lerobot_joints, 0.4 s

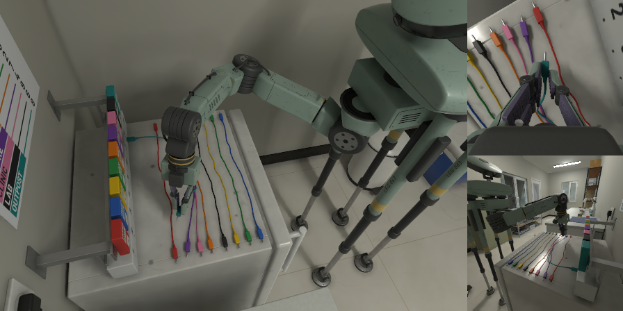R joints 46 99 -73 99 103 -90 -8, 751 88 74, 13 23 -96, 90 -45 1, 11. Torso joints 575. Base. Camera 761 526 821, -20 -59 -78, -96 26 5
{"j1.pos": 46.3, "j2.pos": 99.1, "j3.pos": -73.1, "j4.pos": 98.7, "j5.pos": 103.5, "j6.pos": -89.8, "j7.pos": -8.2, "grip.pos": 9, "t1.pos": 574.8, "forward.pos": 0.0, "left.pos": 0.0, "turn_left.pos": 0.0}

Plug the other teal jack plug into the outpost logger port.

{"j1.pos": 66.0, "j2.pos": 101.0, "j3.pos": -65.8, "j4.pos": 114.0, "j5.pos": 108.9, "j6.pos": -92.0, "j7.pos": 7.1, "grip.pos": 0, "t1.pos": 576.4, "forward.pos": -0.1, "left.pos": -0.2, "turn_left.pos": 0.0}
